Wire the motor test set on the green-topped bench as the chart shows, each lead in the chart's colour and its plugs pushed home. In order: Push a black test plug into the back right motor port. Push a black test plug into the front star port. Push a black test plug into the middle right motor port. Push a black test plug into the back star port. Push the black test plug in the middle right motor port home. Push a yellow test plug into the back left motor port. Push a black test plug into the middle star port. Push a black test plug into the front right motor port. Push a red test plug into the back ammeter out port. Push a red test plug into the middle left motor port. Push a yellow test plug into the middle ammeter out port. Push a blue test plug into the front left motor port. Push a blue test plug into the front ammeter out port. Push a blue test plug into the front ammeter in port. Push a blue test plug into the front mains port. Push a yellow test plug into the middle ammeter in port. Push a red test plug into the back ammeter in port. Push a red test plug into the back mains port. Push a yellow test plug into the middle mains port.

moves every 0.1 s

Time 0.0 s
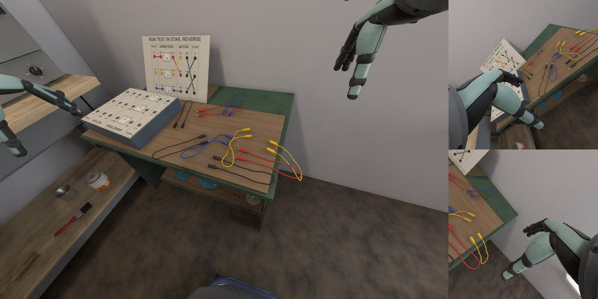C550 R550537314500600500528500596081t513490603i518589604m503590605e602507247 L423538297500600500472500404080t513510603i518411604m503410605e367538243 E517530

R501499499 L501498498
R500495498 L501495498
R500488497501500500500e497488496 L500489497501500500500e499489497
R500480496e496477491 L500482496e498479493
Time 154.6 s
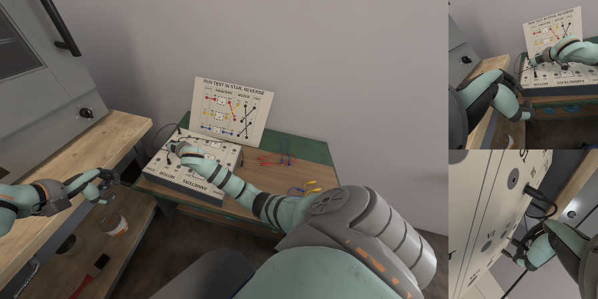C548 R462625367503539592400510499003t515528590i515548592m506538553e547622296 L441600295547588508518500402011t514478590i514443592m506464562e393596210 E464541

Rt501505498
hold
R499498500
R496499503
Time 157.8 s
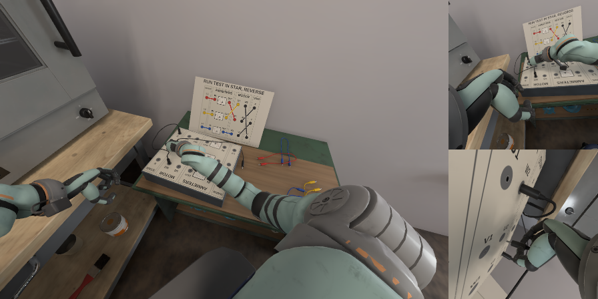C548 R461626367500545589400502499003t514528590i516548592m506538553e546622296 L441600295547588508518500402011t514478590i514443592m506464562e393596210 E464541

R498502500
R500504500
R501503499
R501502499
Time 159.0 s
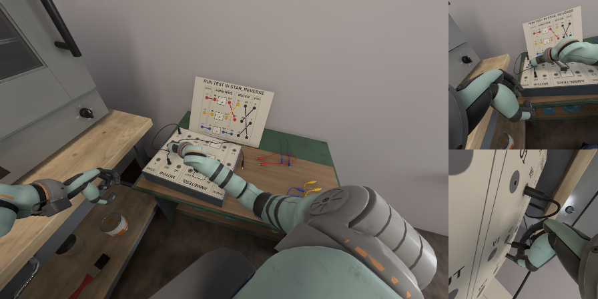C548 R462628368499547588400500498002t513528590i516548592m506538552e548622296 L441600295547588508518500402011t514478590i514443592m506464562e393596210 E464541

Rt502510495i500489493
Ri501489494
R501497500
R501494500
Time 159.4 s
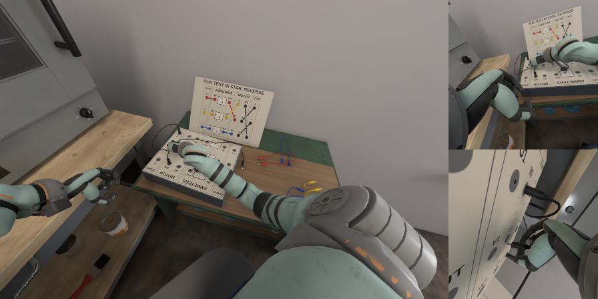C548 R462628368499547588400500498002t513529590i517547593m506538553e548622296 L441600295547588508518500402011t514478590i514443592m506464562e393596210 E464541

R501492499t502508497i500491495
R501493499t502505498i500494496
R501495499
hold
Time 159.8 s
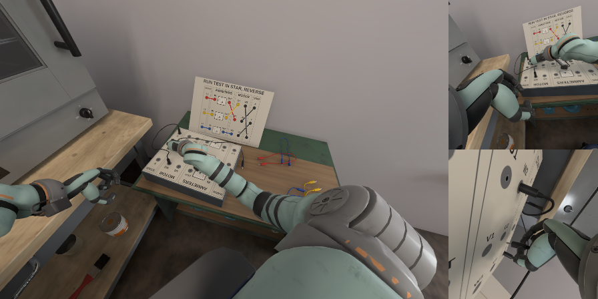C548 R462626368499546589400500498002t514528590i516548592m506538552e548622297 L441600295547588508518500402011t514478590i514443592m506464562e393596210 E464541

Ri500494497
hold
hold
hold
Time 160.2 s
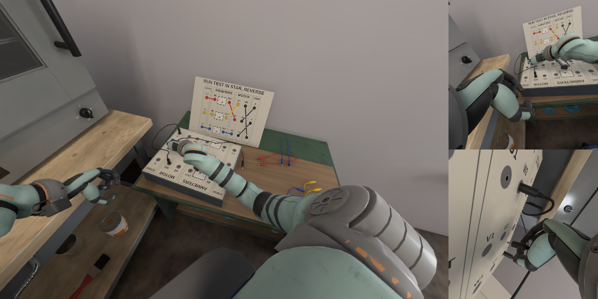C548 R462626368499546589400500498002t515528590i515548593m506538552e548622297 L441600295547588508518500402011t514478590i514443592m506464562e393596210 E464541

R500498499495501506500
R500498499490501511500
R501497500490500511500
R501498500492499510500
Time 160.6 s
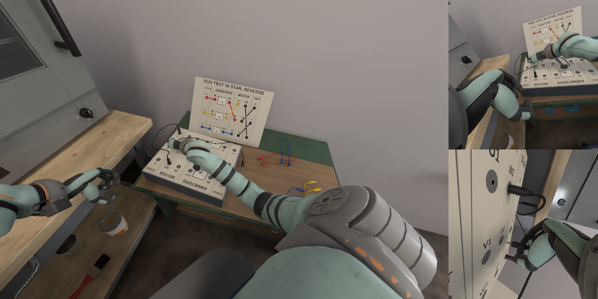C548 R462626367492557582401486500002t515528590i515548593m506538552e548622296 L441600295547588508518500402011t514478590i514443592m506464562e393596210 E464541

R501498499495500506500
R501498499
hold
hold
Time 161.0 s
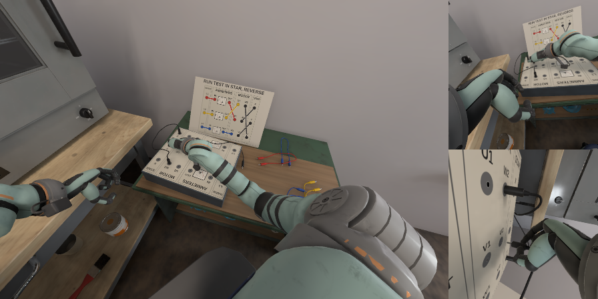C548 R462626367490559580402483500002t515528590i515548593m506538552e549622296 L441600295547588508518500402011t514478590i514443592m506464562e393596210 E464541

hold
R501498499494499495500
R501498499488499489500
R501498499487500489500t500506498i502493496
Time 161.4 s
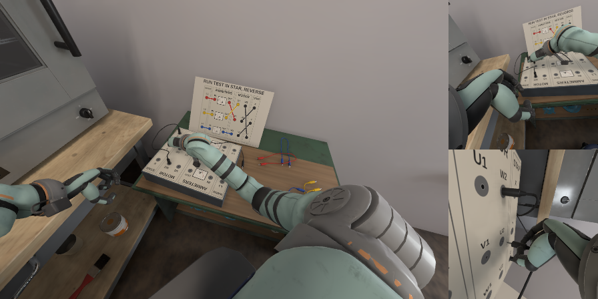C548 R462626367496568573400493501002t515528590i515548593m506538552e547620300 L441600295547588508518500402011t514478590i514443592m506464562e393596210 E464541

R501497498489500491500t500507497i502492495
R501497498494500495500t500508497i501491495
R501498499498500498500t501509496i501490494
Rt501506498i501493496
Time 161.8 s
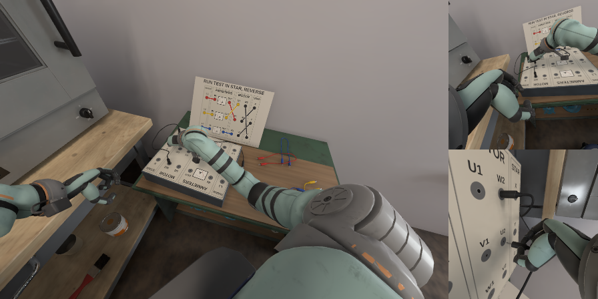C548 R462626366501574567400500501002t514528590i515547592m506538552e543618303 L441600295547588508518500402011t514478590i514443592m506464562e393596210 E464541

Rt501505499i501494497
hold
R500498499t501505498
R500499499498500500500
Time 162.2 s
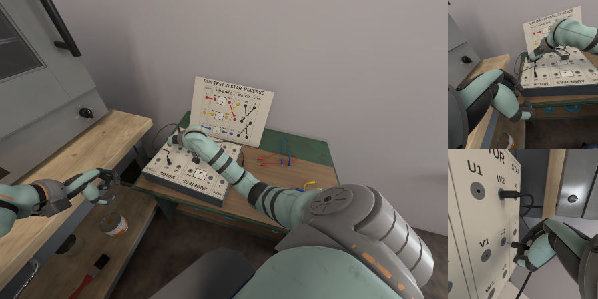C548 R462626366501574567400500501002t514528591i515547592m506538552e543618303 L441600295547588508518500402011t514478590i514443592m506464562e393596210 E464541

R500500500495500500500e494499500
R501501500496501500500e494500500
R501503499498501500500
R501504499
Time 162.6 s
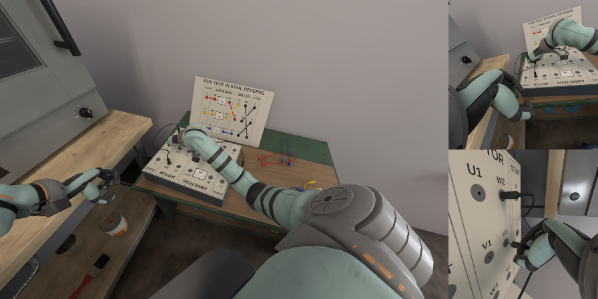C548 R462628366501578563400500502002t514528591i515547592m506538552e542617303 L441599295547588508518500402011t514478590i514443592m506464562e393596210 E464541

R501503500
R501502499
hold
Rt501506498
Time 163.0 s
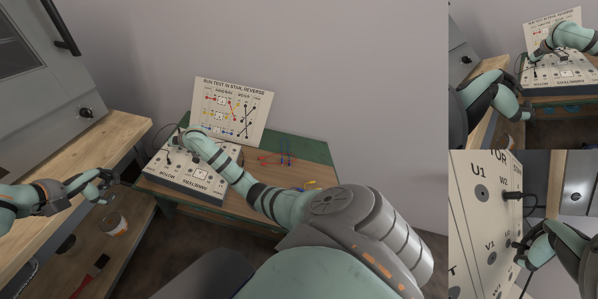C548 R462629366501578563400500502002t514528590i515547592m506538552e542618303 L441599295547588508518500402011t514478590i514443592m506464562e393596210 E464541

R500499500t501507497i502492495
Rt501508497
R501500500t502512494i503488492
R502502500t502511495i501489493
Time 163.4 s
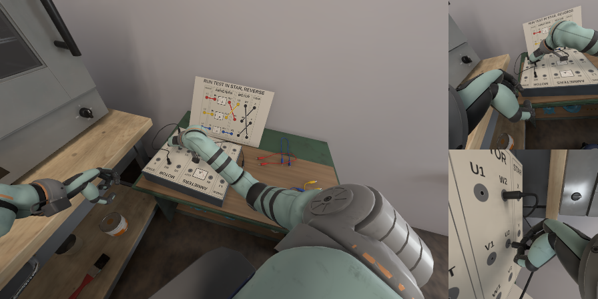C548 R462629366501578563400500502002t514528590i515547592m506538552e542618303 L441600295547588508518500402011t514478590i514443592m506464562e393596210 E464541

R502504499t502513494i502487492
R502505499t503515492i503485490
R502505500t503517491i501483488
R502504500t504518490i503482487
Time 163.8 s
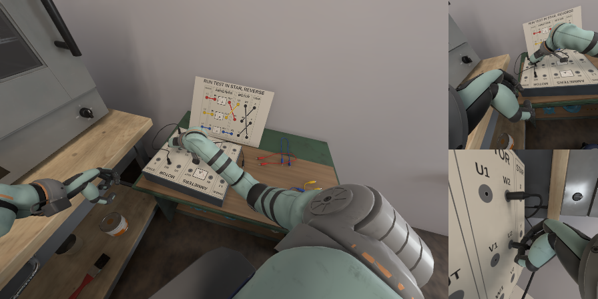C548 R462630366501578563400500502001t513529590i515548592m506538552e543618302 L441600295547588508518500402011t514478590i514443592m506464562e393596211 E464541

Rt504519489i504481486
hold
hold
Rt504518490i504482487
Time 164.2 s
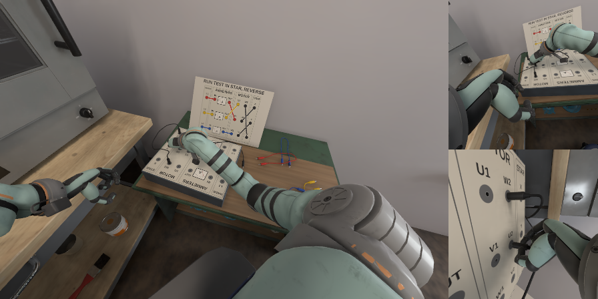C548 R462630366501578563400500502001t512529590i515548592m506538552e543618302 L441600295547588508518500402011t514478590i514443592m506464562e393596211 E464541

R501501500t504512494i503488492m500499503
R501500499t502502499i500499497m500499505
R501499499t502497501i499505499m500499507
R501496499t502496501i499506499
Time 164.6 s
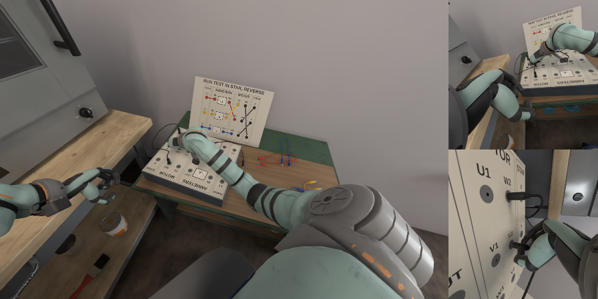C548 R462630366501578563400500502003t514528590i515550591m506537558e543618302 L441600295547588508518500402011t514478590i514443592m506464562e393596210 E464541

R501493500t502496501i500506500m500500504
R501491500t501498500i500502500m500500503
R501490500m499500503
R501491500
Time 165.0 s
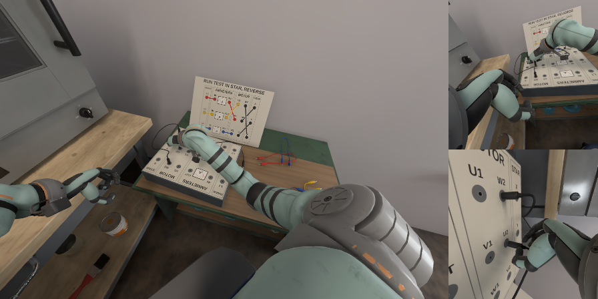C548 R463627366501578563400500502008t515525590i515554591m505537562e542618303 L441599295547588508518500402011t514478590i514443592m506464562e393596210 E464541

R501494500m500500501
R501496500
hold
hold
R500499499
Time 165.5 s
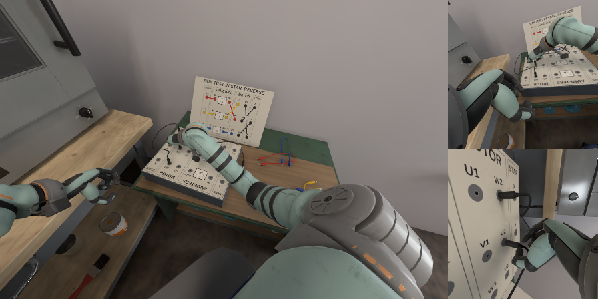C548 R463626366501578563400500502008t515525590i515554591m505537562e542617303 L441599295547588508518500402011t514478590i514443592m506464562e393596210 E464541

hold
Rt499505500i500495500
R501500500
Rt500504500
Ri500497500
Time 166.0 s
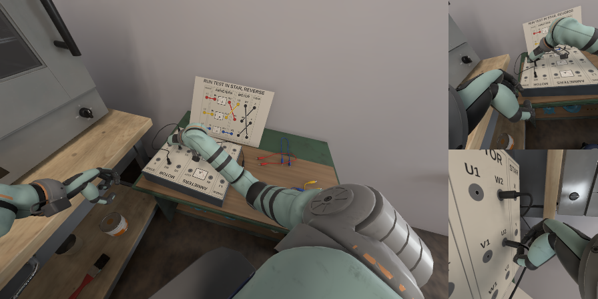C548 R463627366501578563400500502002t514529590i515550591m505537562e542617303 L441599295547588508518500402011t514478590i514443592m506464562e393596210 E464541

R500499499t500497500i500500501
R500500499t501501498i501497498m500500499
R500500499t501510495i502489494m500500497
R501501499t502516491i503484490
